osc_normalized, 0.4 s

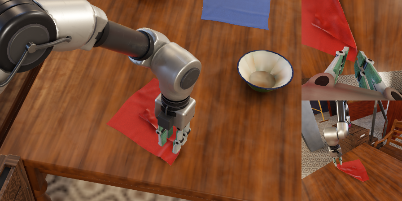R 709 402 819, 0 2 -100, 93 -38 0, 28. Camera 797 -334 1789, -13 65 -75, 98 20 1

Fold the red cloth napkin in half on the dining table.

[-0.156, 0.165, 0.166, 0.000, -0.002, 0.723, 0.50]
